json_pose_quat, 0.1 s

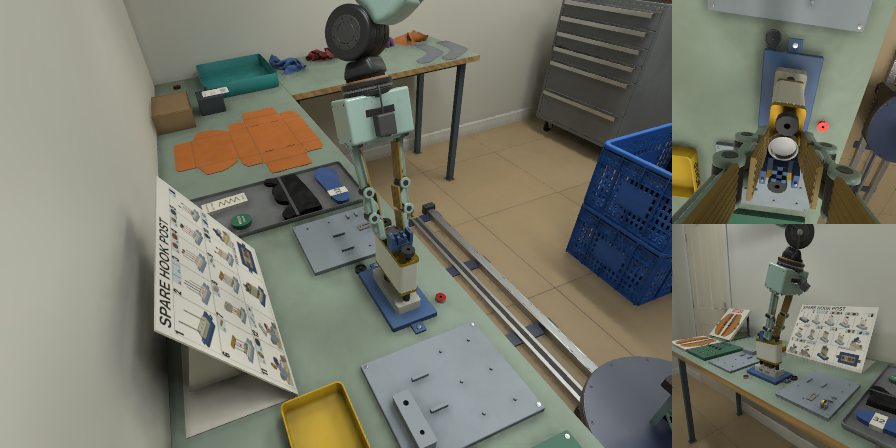R 722 -367 170, 0 35 -94, -100 0 0, 36. Base. Camera 998 182 647, -23 -76 -61, -93 35 -8
{"arm": {"position": [0.722, -0.367, 0.170], "rotation": [0.128, -0.698, 0.694, 0.126], "gripper": 0.036}, "base": [0.000, 0.000, 0.000]}

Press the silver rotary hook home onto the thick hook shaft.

{"arm": {"position": [0.722, -0.367, 0.171], "gripper": 0.048}}
